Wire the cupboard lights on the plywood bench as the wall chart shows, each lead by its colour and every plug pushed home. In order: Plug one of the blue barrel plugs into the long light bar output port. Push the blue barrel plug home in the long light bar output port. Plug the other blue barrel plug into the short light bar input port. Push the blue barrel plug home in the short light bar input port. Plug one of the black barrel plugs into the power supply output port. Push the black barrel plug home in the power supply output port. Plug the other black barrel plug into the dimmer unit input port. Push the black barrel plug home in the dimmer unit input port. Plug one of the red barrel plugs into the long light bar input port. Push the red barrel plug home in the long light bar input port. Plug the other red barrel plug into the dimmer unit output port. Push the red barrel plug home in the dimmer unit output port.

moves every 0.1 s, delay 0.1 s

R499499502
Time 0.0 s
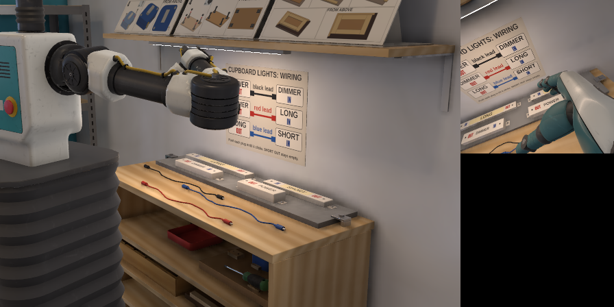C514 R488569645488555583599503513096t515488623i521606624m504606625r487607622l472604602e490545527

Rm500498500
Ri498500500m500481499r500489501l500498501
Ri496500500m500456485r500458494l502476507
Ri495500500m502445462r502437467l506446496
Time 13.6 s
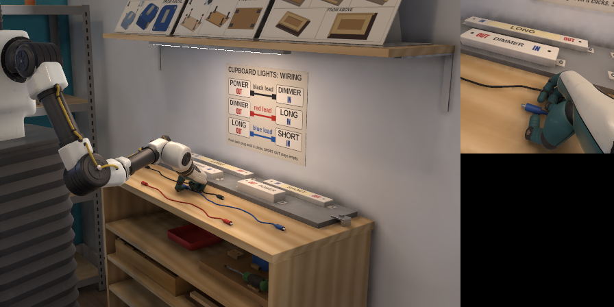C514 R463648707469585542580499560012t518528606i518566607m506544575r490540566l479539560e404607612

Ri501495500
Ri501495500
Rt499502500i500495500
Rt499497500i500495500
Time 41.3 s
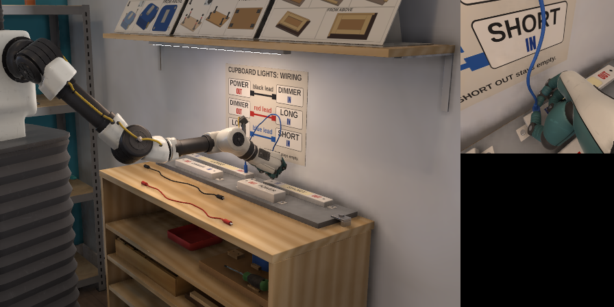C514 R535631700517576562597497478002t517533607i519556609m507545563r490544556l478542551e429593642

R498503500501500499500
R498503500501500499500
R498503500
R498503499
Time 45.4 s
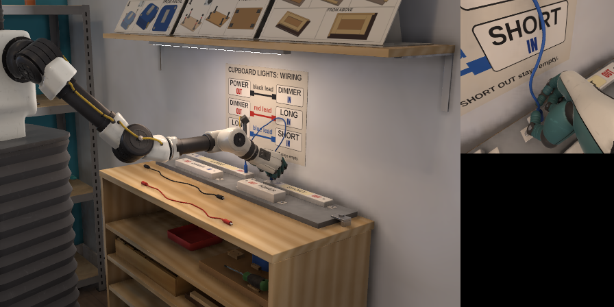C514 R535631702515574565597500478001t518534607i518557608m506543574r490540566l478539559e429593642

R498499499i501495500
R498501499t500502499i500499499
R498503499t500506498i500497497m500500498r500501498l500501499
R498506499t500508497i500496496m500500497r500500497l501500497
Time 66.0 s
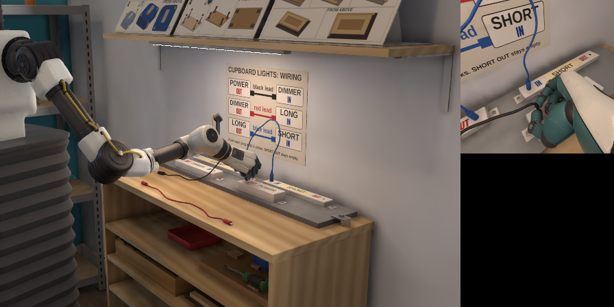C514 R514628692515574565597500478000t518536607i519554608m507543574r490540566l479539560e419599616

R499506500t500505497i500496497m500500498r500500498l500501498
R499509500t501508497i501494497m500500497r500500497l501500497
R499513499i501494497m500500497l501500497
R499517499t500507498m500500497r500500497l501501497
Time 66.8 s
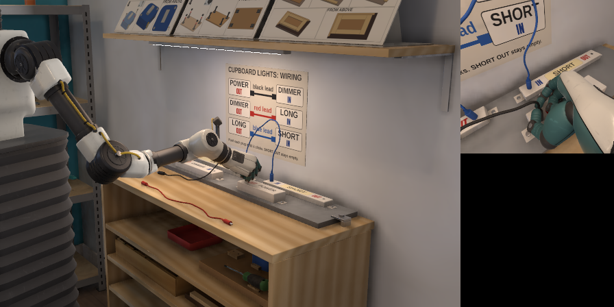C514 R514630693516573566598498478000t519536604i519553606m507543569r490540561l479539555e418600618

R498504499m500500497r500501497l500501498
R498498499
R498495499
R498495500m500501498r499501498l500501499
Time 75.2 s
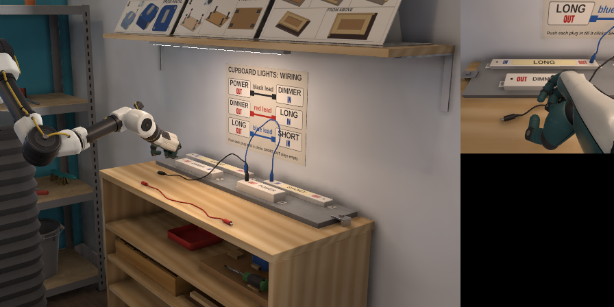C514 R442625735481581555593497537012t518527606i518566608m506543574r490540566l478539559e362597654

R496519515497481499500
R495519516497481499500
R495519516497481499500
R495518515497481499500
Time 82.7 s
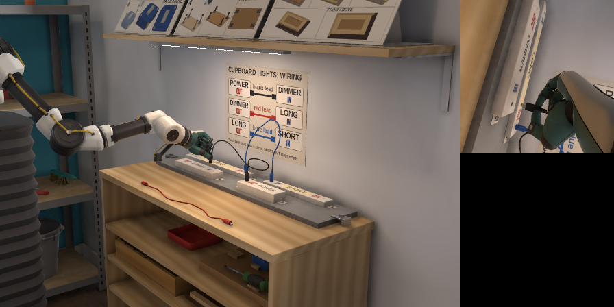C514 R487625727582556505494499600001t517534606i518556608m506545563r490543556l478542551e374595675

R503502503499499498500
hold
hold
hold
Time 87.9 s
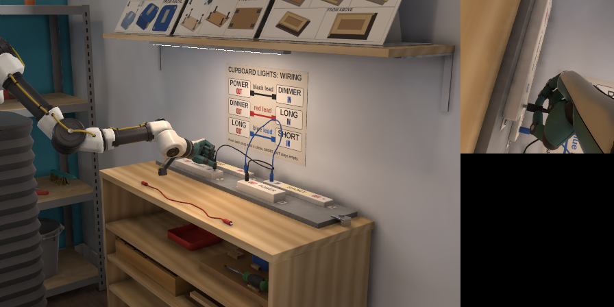C514 R489631728587549510493492599001t515535606i519556608m506545563r490543556l478542551e375595677

R498510500
R498516500
R497519499
R497519499
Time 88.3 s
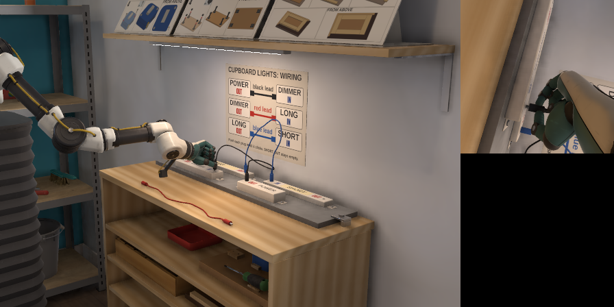C514 R489633728587548510493492599000t512536605i519556607m506545563r490543556l478542551e375594678

R497518499
hold
hold
hold
R497506499
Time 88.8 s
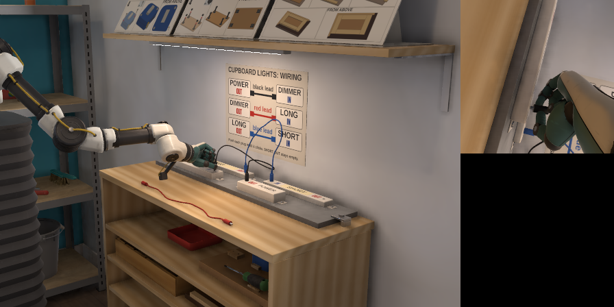C514 R489635728587548510493491599000t510537604i519556607m506545563r490543556l478542551e376594679

R497500499
R497497499
R497495499
hold
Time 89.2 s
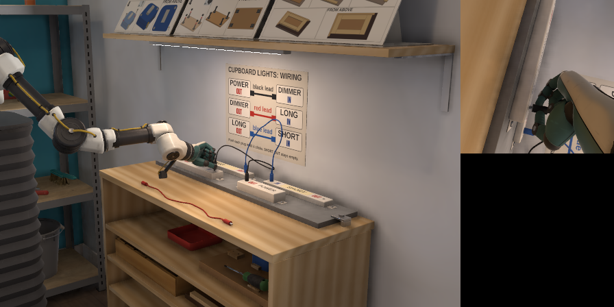C514 R489634728586549510493492599000t512536605i519556607m506545563r490543556l478542551e375594678

hold
Rt506513493i503487492
Rt505508496i502491495m500500499l500500499
Rt505507497i502492496
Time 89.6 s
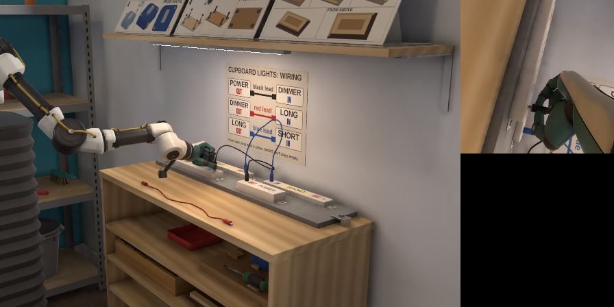C514 R489634728586549510493492599000t513536605i519556608m506545563r490543556l478542551e375595677

Rt502504498i501496498l501500500
Rt499500500i499500500m500500501l500500501
Rt499498500i499502500m500500501
Rt499496500i499503499
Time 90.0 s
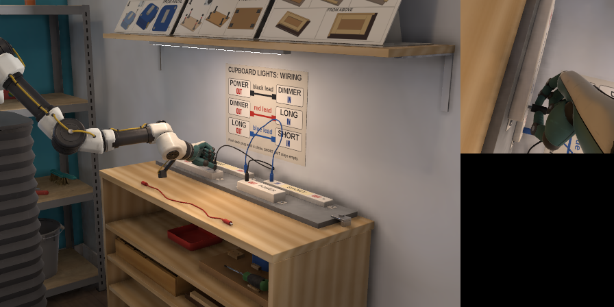C514 R489634728586549510493492599001t513535606i518558609m506545562r490543555l478542551e375595677

Rt501493500i499507499m500499503r500499502l501499502
Rt503493500i499508499m500499506r500498506l501499503
Rt504498501i499505500r500499504l501498505
Ri500501500m500500506r500497504l500499503
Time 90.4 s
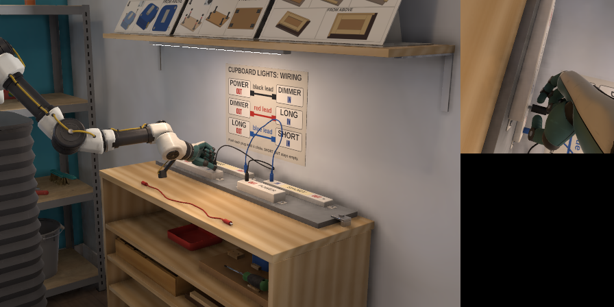C514 R489634728586549510493492599012t514528606i517565607m506544567r490541559l478541553e375595677

Rm500500505r500498504l501498503
R499496501t501501500m500499505l501499503
R499493501498500500500t501500500
R498488501496500501500r500500502
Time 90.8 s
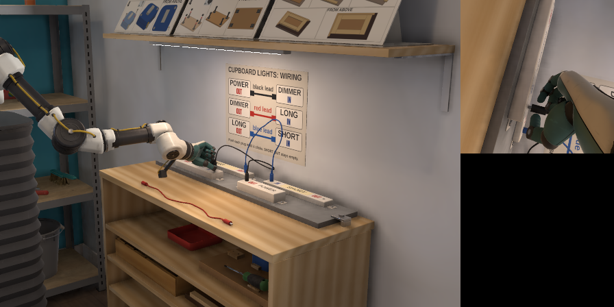C514 R489633728586549510493492599010t517529607i518565608m506544573r490539564l479539557e375595677

R498485502495500502500l500500502
R498484502495500503500r500501502
R499487501496500502500
hold
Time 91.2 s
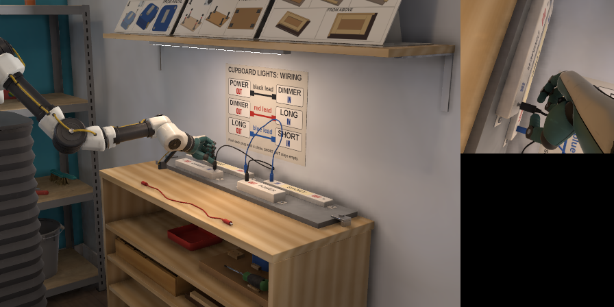C514 R489628728585553507493499600010t517529607i518565608m506543574r490540566l479539559e375595678

hold
hold
R501497501t500505500i500495500
R502497503
Ri500495500
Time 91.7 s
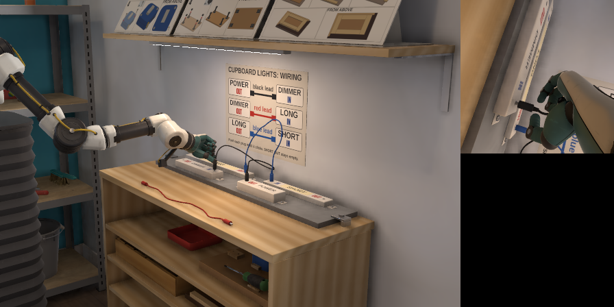C514 R489628728585553506493500600009t517530607i518565608m506543574r490540566l479539560e375594678

Ri500495500
R499498500t500501500i500495500
Rt500501500i500495500
R499499500t500503500i500495500
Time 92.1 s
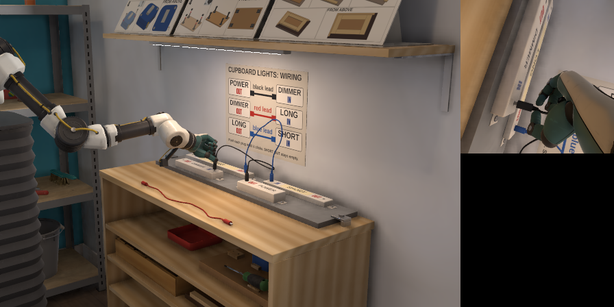C514 R490628729585553506493500600001t517534607i518558608m506543574r490540566l479539560e376594680

R498500500t500503500i501495500
R497502500t500503500i501495500
R496504499t500500499i500499499
R495508499t501503498i501496497m500500499r500500499l500500499
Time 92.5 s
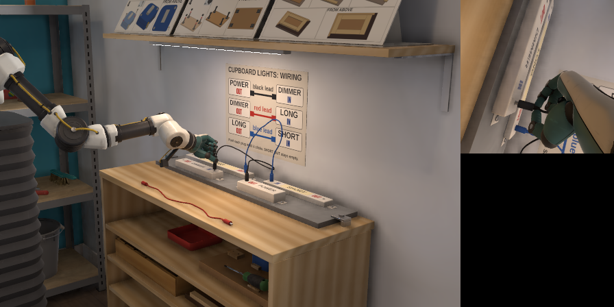C514 R490628729585553506493500600000t517536607i519554609m506543574r490540566l479539560e376594680

R495510499t501506497i501493496m500500497r500500497l501500497
R496514498t502507497
R496518498i501493497m500500497r500500497l501501497
R497519497m500500497r500500497l501501497
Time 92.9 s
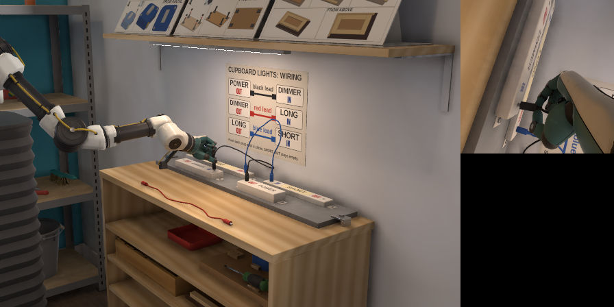C514 R489629729585552507493499600000t516537606i519553608m507544572r490540564l479539557e376594680

Rm500500497
R497512497m500500497r500500497l500500498
R497505497m500500497r500500497l500500498
R497499498
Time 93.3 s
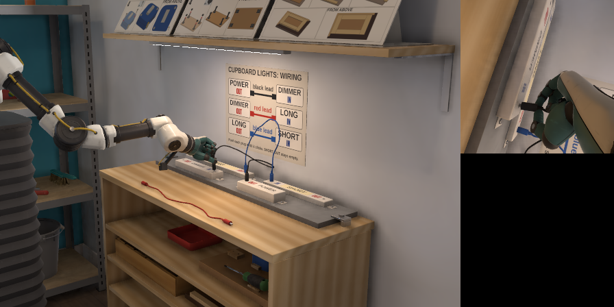C514 R489630729585552507493499600000t515537605i519554608m507544568r490540561l479540554e376594680

R497495498m500500497r500501497l500501498
R497495499499500500500
hold
Rt500505498i501494497m500501498r500501499l500501499
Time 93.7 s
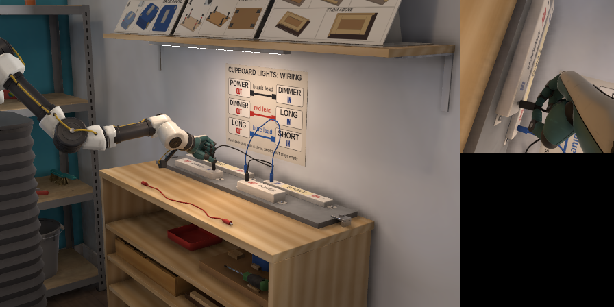C514 R489629728584553506493500600000t518537606i519552608m507544565r490541557l479541552e375594678

Rt500503499i501496498r499502499
Rt500502499i501497498m500500501r499501500l500500501
Rr500500501
Rt500502499i500498498m500499503
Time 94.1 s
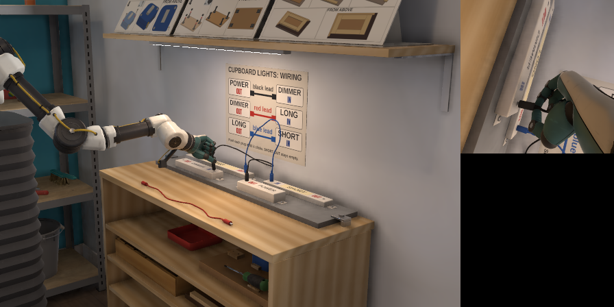C514 R489629728585553506493500600000t517537606i519552608m507544564r490542557l478541552e375594678

Rt500498500i499504499m500499505r500500502l500500503
R497498500t500494501i498511500m500500506r500499506l500499503
Rt500492502i499512500m500500504r500499505l501498506
Rt500493502i499509500m500500502
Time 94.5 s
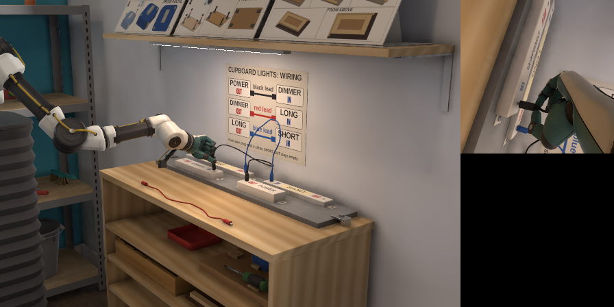C514 R489629728584553506493500600003t517533607i518559608m507543570r490541561l478540555e375595678

Rt500497499m499500502r500500502
Ri500501500m499500504r500500502l500500502
Rr500500502l500500501
R498497500m500500502r500500502
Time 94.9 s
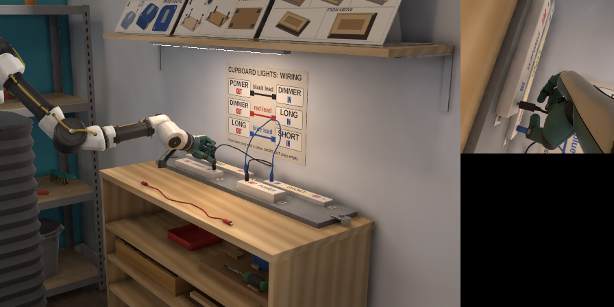C514 R489629728585553506493500600010t517529606i518566608m506543573r490541564l479539559e375595678

R497497500
R494498500
R491498500
R488498499
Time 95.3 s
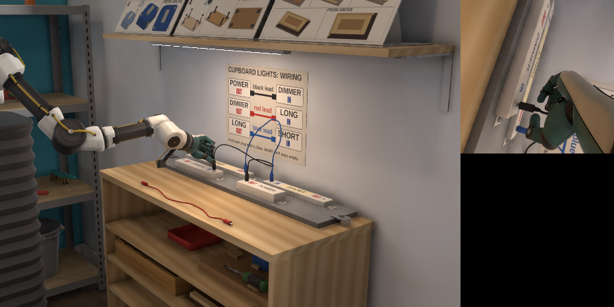C514 R488629728585553506493500600010t517529606i518566608m506543574r490541566l479539560e374595678

R487497499
R488498499
R490498500
R494498500
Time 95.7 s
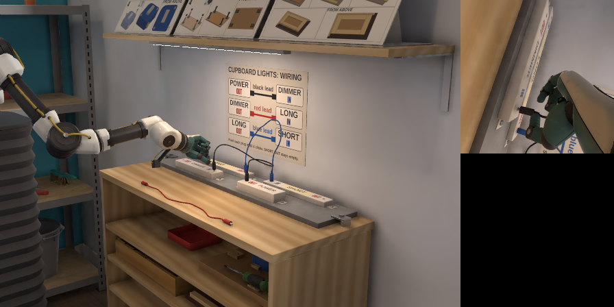C514 R483629728585553506493500600010t517529606i518566608m506543574r490541566l479539560e371597674

hold
R498498500
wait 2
R505497502
R510495503
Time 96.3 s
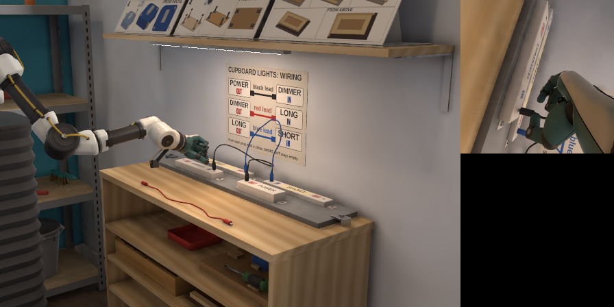C514 R482629728585553506493500600010t517529606i518566608m506543574r490541566l479539560e370598673

R513495503
R511497502
R508498501
R505498501
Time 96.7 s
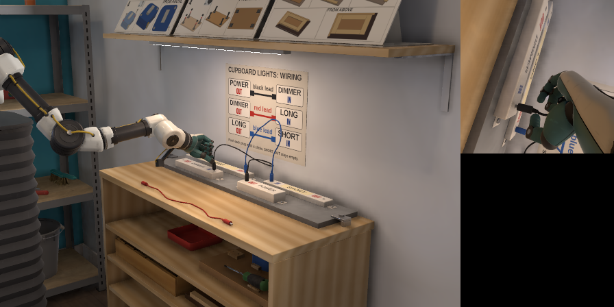C514 R487628729585553506493500600010t517529606i518566608m506543574r490541566l479539560e374595677

hold
hold
hold
Rt500505500i500495500
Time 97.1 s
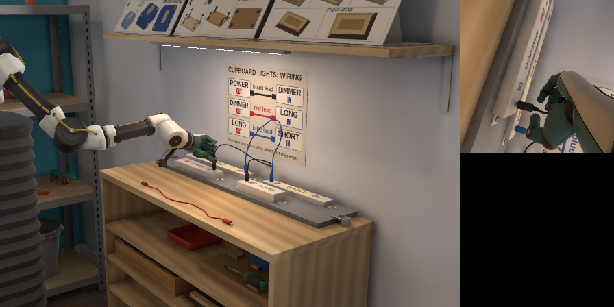C514 R489628729585553506493500600010t517529606i518566608m506543574r490541566l479539560e375594679

R499498501
Ri500495500
R499497501i501495500
Ri501495500
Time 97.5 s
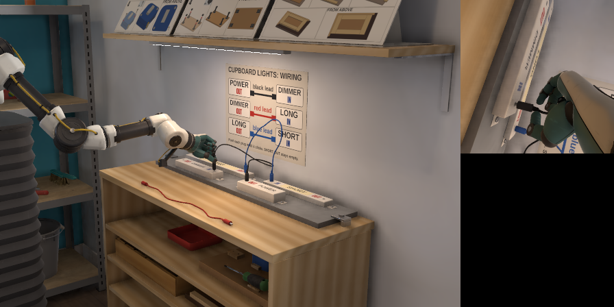C514 R489628729585553506493500600004t517533606i518561608m506543574r490541566l479539560e375594679

Rt500497500i501495500
R498499500t500496500i500495500
R498500500t500497500i500495500
R498502500i500495499
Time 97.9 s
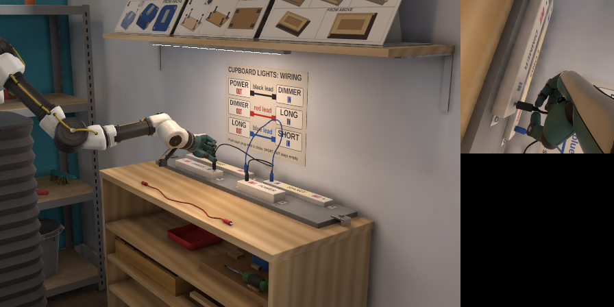C514 R489628729585553506493500600003t517531606i519556608m506543574r490541566l479539560e375594679

R498504499i501495499
R498506498i500499499
R497509498t500503499i500498498m500500499l500500499
R497512498t501506498i501495497m500500497r500500497l501500498
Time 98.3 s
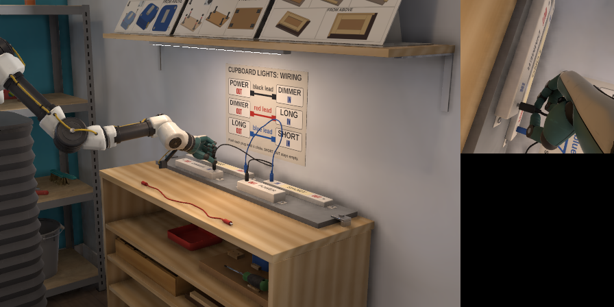C514 R489629729585553506493500600002t517530606i519552608m506543574r490541566l479539560e375594679

R497514499t502507498i501493496l501500497
R497515500m500500497r500500497
R497516500m500500497r500500497l501500497
Rt504504498i502491495m500500497r500500497
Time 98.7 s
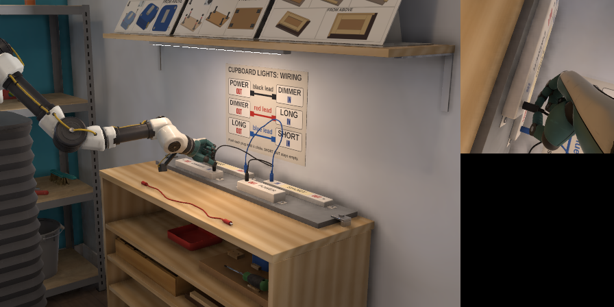C514 R489632728585552506493500600000t514534606i519554609m506543571r490541563l479539557e375594680

hold
Rm500500497r500500497l500500498
R497512501
hold
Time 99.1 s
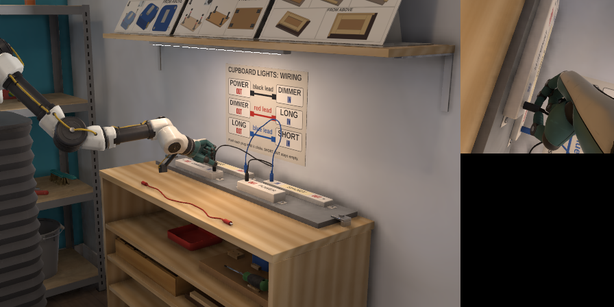C514 R489632728585552506493500600000t514535605i519555609m506543568r490540560l479539554e376594680

Rm500500497r500501498l500501498
R497508501
R497501501
R497495501m500501499r499501499l500501499
